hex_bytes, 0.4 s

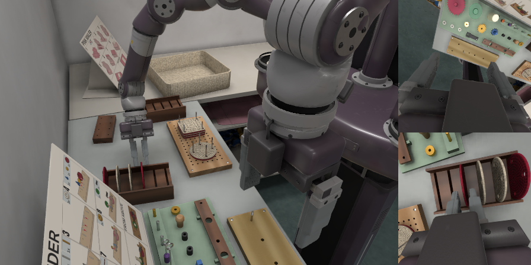R -171 620 727, 12 86 -50, -98 1 -21, 20. L 99 298 269, 0 100 0, -51 0 86, 94. Base. Camera 718, 0 58 82, 100 -1 0

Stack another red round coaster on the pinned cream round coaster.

7D2806888800800800C92800800800800800800000800800800
